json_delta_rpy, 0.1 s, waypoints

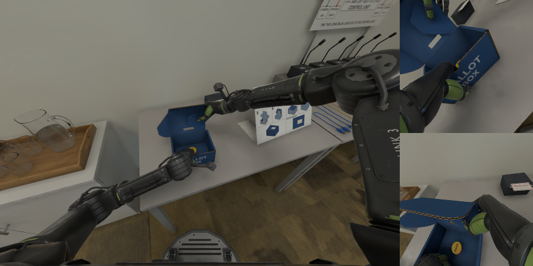R 582 8 165, -23 68 -70, 97 21 -11, 2, tips 14 43 121, 19 60 124, 4 60 123, -13 60 122, -28 60 110. L 427 44 16, 7 0 -100, -100 2 -7, 0, tips 16 -40 124, 21 -53 125, 4 -50 124, -12 -47 120, -27 -49 108. Base. Head 0 46. Camera 101 -1 572, 69 0 -72, 0 -100 0

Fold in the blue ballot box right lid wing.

{"right": {"position": {"x": -0.8, "y": 0.9, "z": -1.7}, "rotation": {"roll": 0.0, "pitch": 0.1, "yaw": 0.3}, "grip": 0.00, "thumb": {"thumb_x": 5.0, "thumb_y": 24.0, "thumb_z": -12.0}, "index": {"index_x": 1.0, "index_y": -20.9, "index_z": -9.0}, "middle": {"middle_x": 0.4, "middle_y": -8.8, "middle_z": -3.2}, "ring": {"ring_x": 1.1, "ring_y": -5.7, "ring_z": -2.2}, "little": {"little_x": 0.0, "little_y": -0.4, "little_z": 0.0}}, "left": {"position": {"x": -4.3, "y": -0.1, "z": -12.1}, "rotation": {"roll": 0.7, "pitch": 1.1, "yaw": -0.5}, "thumb": {"thumb_x": 5.1, "thumb_y": -38.6, "thumb_z": -23.4}, "index": {"index_x": -1.2, "index_y": 20.1, "index_z": -10.0}, "middle": {"middle_x": 0.4, "middle_y": 8.9, "middle_z": -4.7}, "ring": {"ring_x": 0.2, "ring_y": 1.3, "ring_z": -0.7}, "little": {"little_x": 0.1, "little_y": -0.9, "little_z": 0.9}}, "base": {"forward": 0.2, "left": 0.4, "turn_left": 0.0}, "head": {"pan": -0.2, "tilt": 0.0}}
